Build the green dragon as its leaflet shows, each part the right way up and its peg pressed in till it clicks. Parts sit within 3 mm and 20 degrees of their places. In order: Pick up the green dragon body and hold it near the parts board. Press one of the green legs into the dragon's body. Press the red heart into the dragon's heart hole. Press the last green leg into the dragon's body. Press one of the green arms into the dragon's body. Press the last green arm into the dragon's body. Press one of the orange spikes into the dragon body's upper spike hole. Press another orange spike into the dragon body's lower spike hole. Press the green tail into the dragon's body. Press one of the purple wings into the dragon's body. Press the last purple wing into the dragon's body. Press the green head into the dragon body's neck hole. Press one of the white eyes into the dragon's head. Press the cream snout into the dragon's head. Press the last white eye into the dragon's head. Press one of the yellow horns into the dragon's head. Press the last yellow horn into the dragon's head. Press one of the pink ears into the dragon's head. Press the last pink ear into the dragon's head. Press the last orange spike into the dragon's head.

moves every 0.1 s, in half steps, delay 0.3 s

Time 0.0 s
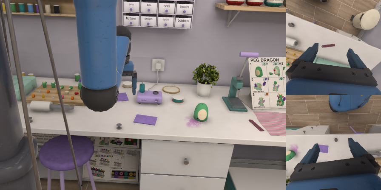C525 R483601473500600500401500488094e474566397 L301601497500600500401500488094e342552429

hold
E510500
E535500
E568500
E593500
E602500
E588500
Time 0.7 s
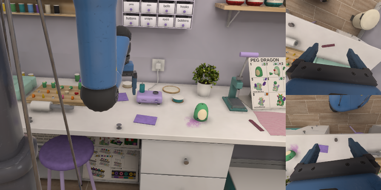C525 R483601473500600500401500488094e474566397 L301601497500600500401500488094e342552429

E558500
hold
hold
hold
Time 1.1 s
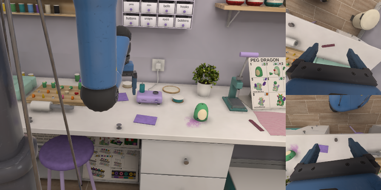C525 R483601473500600500401500488094e474566397 L301601497500600500401500488094e342552429

hold
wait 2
R497500503501498502500 L515500504498494499500
R496502507503496505500 L537502508497488497500
R493504513505492505500 L567504514495478497500
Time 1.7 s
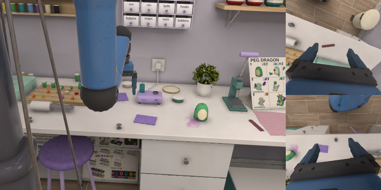C525 R483601473500600500401500488094e474566397 L301601497500600500401500488094e342552429

R489504518508488508500 L592506520491470496500
R486504521507486512500 L607506524488464497500
R486504521507484512500 L614506524490462497500
R486502521507484512500 L619506521490462499500
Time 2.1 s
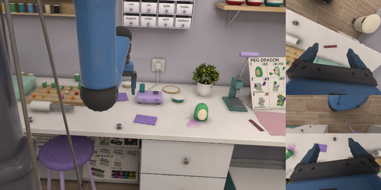C525 R482601474497600502401498485094e474566397 L309601499502600498402501479094e345552430

R485502519507486514500 L617504521492462500500
R485500519507486514500 L617502521494462500500
R485500519505486514500 L617502519494462500500
R485500517503484513500 L618500517495462503500
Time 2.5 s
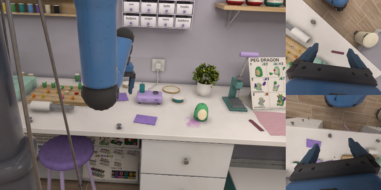C525 R479602479488599506404490473094e475566399 L334603504505599490412499452094e354552433

R485500517503484513500 L618498517497462503500
R485500517503486513500 L618498515499462502500
R486498515505486514500 L617496512499462502500
R484496514505486514500 L617494510499460502500
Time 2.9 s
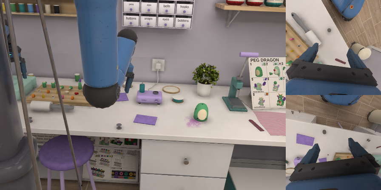C525 R475602483476597508410481462094e475566402 L360603508506599487430495429094e363552436

R483496516505486514500 L618492509501460502500
R485498517507486514500 L619490505501460502500
R486498515509486515500 L619488505502458501500
R486496515509488515500 L619486503504458499500
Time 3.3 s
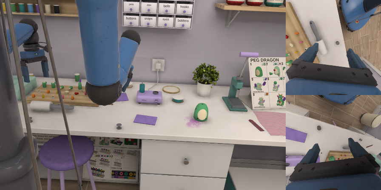C525 R472602487466594507417473451094e476566406 L387603511507599488454493411094e373550439

R485496517509490513500 L618488500505458497500
R486496515509488513500 L618486500507456496500
R486496515509488515500 L615484502507456496500
R488496515509490513500 L610484500506458493500
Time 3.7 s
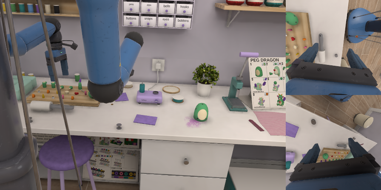C525 R468602490455589508426468441094e477566409 L413600512509599492484494401094e384547440

R488496513508492510500 L600484498506460491500
R492498508506494510500 L573488497504470493500
R495498505504496507500 L544492497503482495500
L521496499503492497500
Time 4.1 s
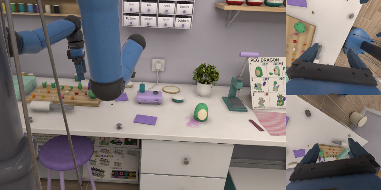C525 R465601494445583510435465433094e478565412 L439597512513599500517498401094e395544441

L504498499501498498500
L498498501
R498500499
hold
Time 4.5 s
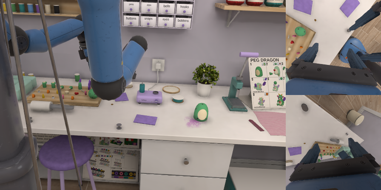C525 R464601495441580510439464430094e478565413 L450596512516599506532500405094e400542440

hold
B501498498
B504491494
B508481488
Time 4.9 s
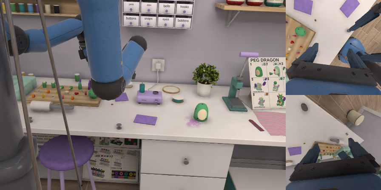C525 R464601495441580510439464430094e478565413 L450595512517598505532500405094e399542440

B512471481
B515462475
B518455470
B521449466
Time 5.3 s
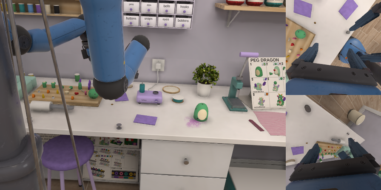C525 R469600496442580512437464431094e483565414 L455595513517598505530500405094e405542443

B523444462
B523440460
B523439459
B523440460
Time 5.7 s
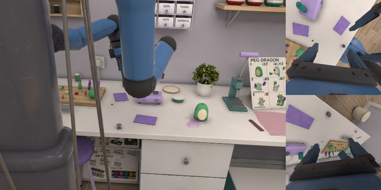C525 R499601502442580517431464437094e504565418 L488596520517598503522500402094e429542454

B523442461
B522445463
B520450466
B517458471
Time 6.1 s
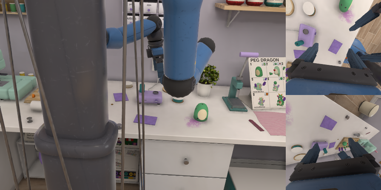C525 R540601504445580524424464446094e535565421 L531596524517598501509500400094e465542466

B514466477
B511474483
B507484489
hold
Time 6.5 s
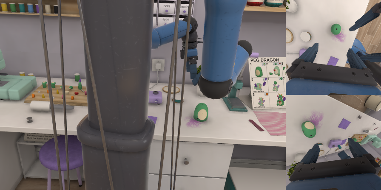C525 R575601503447580529419463454094e561565420 L568596523517599499499500400094e495542472

hold
hold
hold
hold
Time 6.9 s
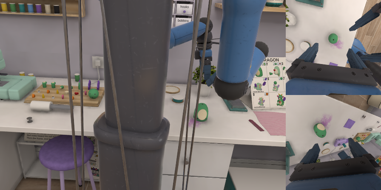C525 R587601501448580531417463457094e569565419 L581596521517599499495500400094e506542473

hold
R504502500 L504502500
R500506500e500508500 L500506500e500508500
R496518500e500520500 L496518500e500520500
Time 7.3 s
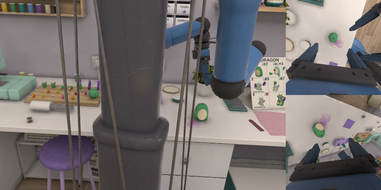C525 R585600501449580531417464457094e569565419 L579595521518598499495500400094e506542473

R496530500e500532500 L496530500e500532500
R500542500e500538500 L498542500e500540500
R502552500e500542498 L502552500e500542500
R502550500e500542498 L502550500e500542500
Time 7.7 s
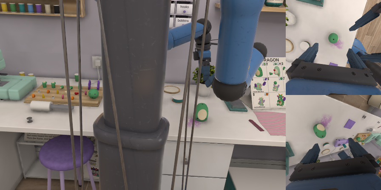C525 R586603501449580531417464457094e569567419 L579598521517599499495500400094e506544473

R500542498e500540500 L502542500e500542500
R498538498e500540500 L500538498e500540500
R498538500e500540500 L498538498e500540500
R498538500e500540500 L498538500e500540500
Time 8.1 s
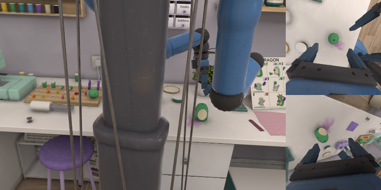C525 R586613501449580531417464457094e569576419 L579608522517598499495500400094e506553473

R500538500e500540500 L500538500e500540500
R502538500e500540500 L500538500e500540500
R502538500e500540500 L500538500e500540500
R500540500e500540500 L500540500e500540500
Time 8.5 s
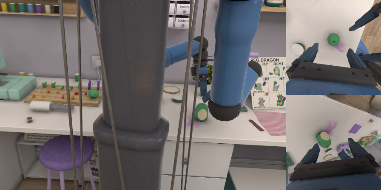C525 R586622501449580531417464457094e569585419 L579617521517598499495500400094e506562473

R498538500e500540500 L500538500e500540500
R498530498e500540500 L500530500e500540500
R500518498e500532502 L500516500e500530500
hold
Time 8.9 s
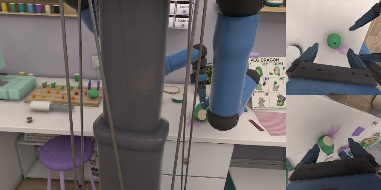C525 R586631501449580531417464457094e569594419 L579626522517598499495500400094e506571473

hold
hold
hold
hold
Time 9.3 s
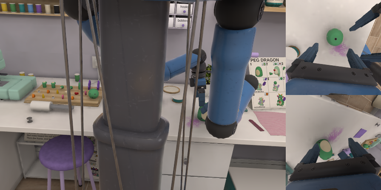C525 R586636501449580531417464457094e569600419 L579630522517598499495500400094e506577473

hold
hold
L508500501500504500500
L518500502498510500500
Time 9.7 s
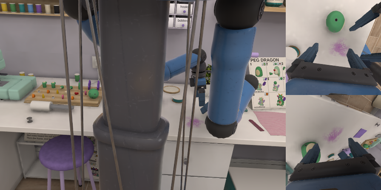C525 R586636501449580531417464457094e569600419 L579630522517598499495500400094e506577473

L537500506498516502500
L551502508500520502500
L559500505500516500500
L555498502500510498500
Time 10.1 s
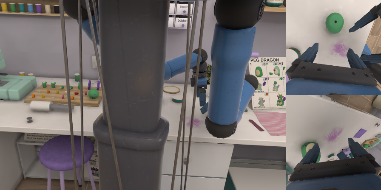C525 R586636501449580531417464457094e569600419 L581630522517598498492499400094e508575475

L540496499502502498500
L524498497502496498500
R498498500 L512500497
hold
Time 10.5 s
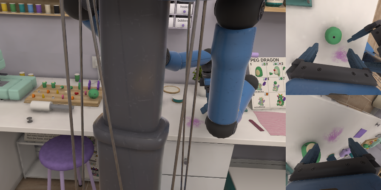C525 R586636501449580531417464457094e569600419 L593631523516599495480499402094e519559480

hold
hold
L498500500
L494500501 B500498500
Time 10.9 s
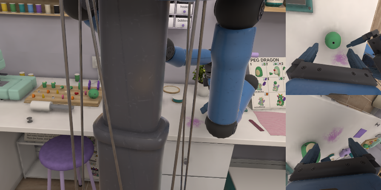C525 R586636501449580531417464457094e569600419 L596631523517598496482500402094e522555481

L490500501 B501496500
L486500502 B501494500
L484500502 B501491500
L480500500 B501489500
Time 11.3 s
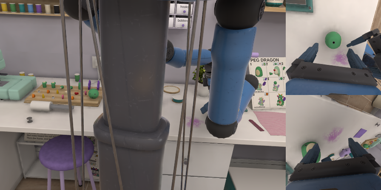C525 R586635501449580531417464457094e569600419 L596631523517598496482500402094e522556480

L476500503 B502488500
L472500503 B502487500
L470500503 B502486500
R500500500 L470500501 B502485500
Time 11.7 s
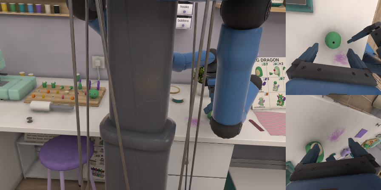C525 R591636500449580531417464457094e573600418 L596630523517598496482500402094e522562479

L470500501 B502485500
L470500503 B502485500
L470500503 B502485500
L472500503 B502486500
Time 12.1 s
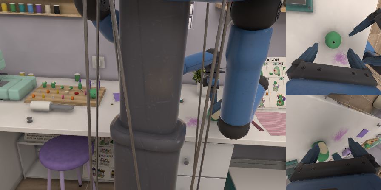C525 R597636500449580531417464457094e579600418 L596630523517598496482500402094e522569476

L474500503 B502487500
L476500503 B502489500
L480500502 B502490500
L484500500 B501492500
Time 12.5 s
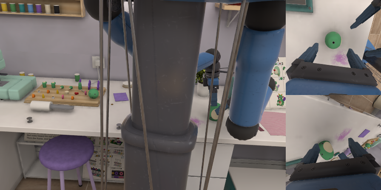C525 R603636499449580531417464457094e586600417 L596630523517598496482500402094e524574474

L488500499 B501494500
L492498501 B501497500
hold
hold
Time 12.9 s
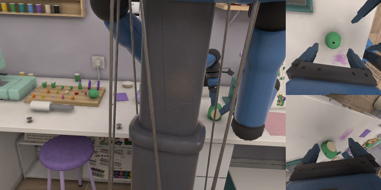C525 R608636499449580531417464457094e590600417 L596631523517598496482499402094e525577473

hold
hold
hold
L504508500
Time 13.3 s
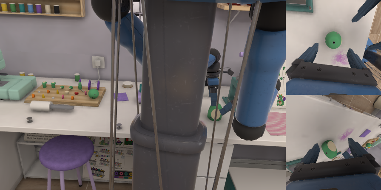C525 R608636499449580531417464457094e591600417 L596630523517598496482500402094e526578473

L508518499
L512530499
L516542498
L516550498
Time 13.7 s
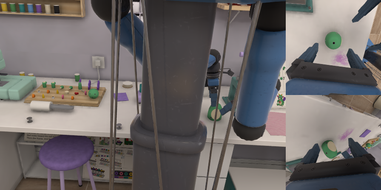C525 R608636499449580531417464457094e591600417 L597632523517598496482499402094e526577473

L512552499
L510550497
L508544497
L506532499
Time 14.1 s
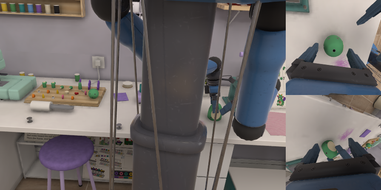C525 R608636499449580531417464457094e591600417 L600642522517599496482499402094e528575474

L504520500500498500460
L502510500500498500460
L500500500502500500460
hold
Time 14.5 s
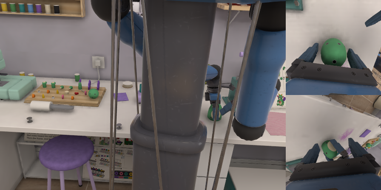C525 R608636499449580531417464457094e591600417 L602650522517598496482499402094e532571476

hold
L500500500500500500460
L500500500500500500490
L500500500498500500490
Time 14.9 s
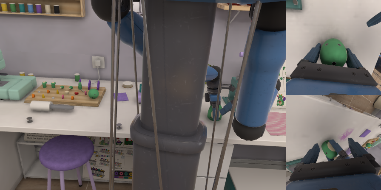C525 R608636499449580531417464457094e591600417 L602651522517599497482500402072e532571476

L500498500498500500490
L500490500
L500478500
R498498500500500502500 L500458500500500498500
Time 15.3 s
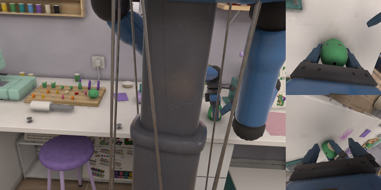C525 R608636499449580531417464457094e591600417 L602651522517599496482499402071e532571476

R494494503499504506500 L496442500497500494500
R481484512496510521500 L484436502486502485500
R466470522492516537500 L472436503475504475500
R452458534488522556500 L460438507467506459500
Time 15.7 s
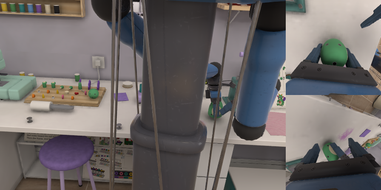C525 R608635499448579531418463458094e591600417 L602645522518598496482499402071e531573475

R443448543484526568500 L451438508464510446500
R441440545480524575500 L443434509468510433500
R440436541481518579500 L439428509474508429500
R442434541487510578500 L436422505477504426500
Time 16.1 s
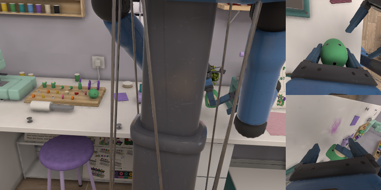C525 R599628505429561535430434473094e593600420 L595631523540589477477485404071e520579477

R446434540493504575500 L434418506483500423500
R452438538498500569500 L434420506489498425500
R456446533499498561500 L438426505494496428500
R467458526499498544500 L452444504498496446500
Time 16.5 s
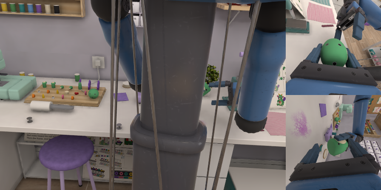C525 R586614515409517538477403489094e596598425 L581615525577550461464484408071e502587477

R480474514499498528500 L470464501500498466500
R491488505500500514500 L488482499500500484500
L498494498499500494500
hold
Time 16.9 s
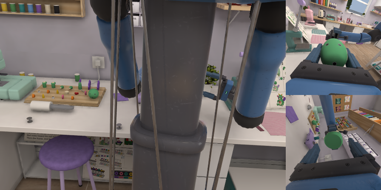C525 R578604522409481537517402491094e596597430 L569602526592510462462499408071e492591472

hold
L498498500
B499504500
B498511500
B497518500
